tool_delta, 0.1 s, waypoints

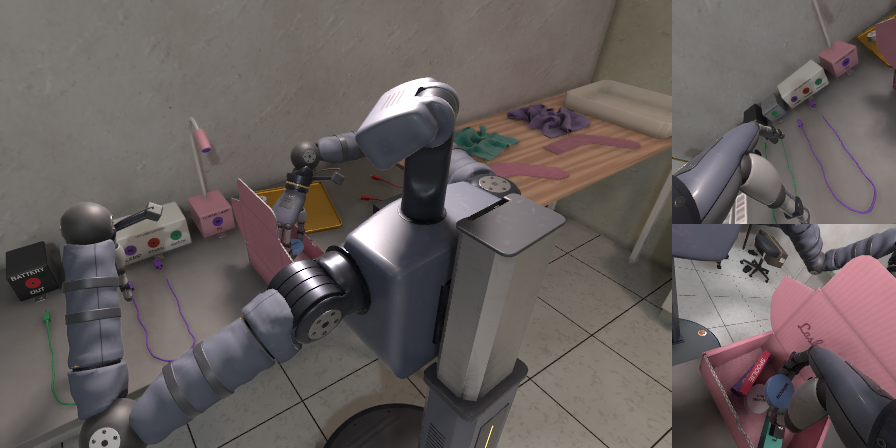R -123 686 872, 0 100 0, -48 0 -88, 44, tips 15 17 124, 24 76 125, 6 76 125, -10 43 56, -22 41 51. L -442 584 644, 0 100 0, 59 0 -81, 96, tips 15 12 123, 23 -106 124, 6 -106 125, -10 -40 66, -21 -39 60. Base. Camera 1588, -1 58 81, 100 2 0

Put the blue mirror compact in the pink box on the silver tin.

R501498534499500500486t500512498i499494499m500494499r500500500l501498502 L500500500t500500500i500500500m500500500r500500500l499500500 B500500500
